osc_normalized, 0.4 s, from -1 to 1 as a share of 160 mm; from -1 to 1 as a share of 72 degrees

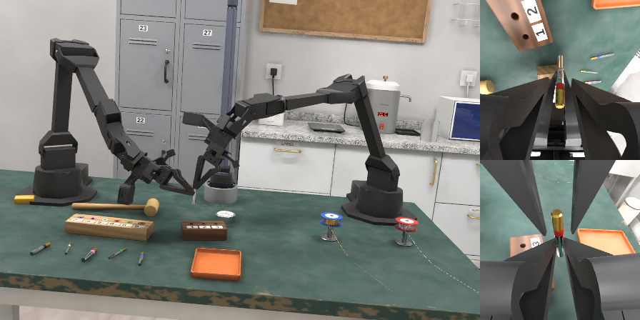R 356 -77 118, 20 85 -48, 97 -10 22, 7. L 352 -61 140, 16 -50 -85, 97 -9 23, 22. Camera 1517 -17 454, -98 4 -21, 3 100 7

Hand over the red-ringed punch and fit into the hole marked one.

[-0.003, 0.000, -0.001, 0.000, 0.000, 0.000, 1.00, -0.002, -0.003, -0.003, 0.000, 0.000, 0.007, 1.00]
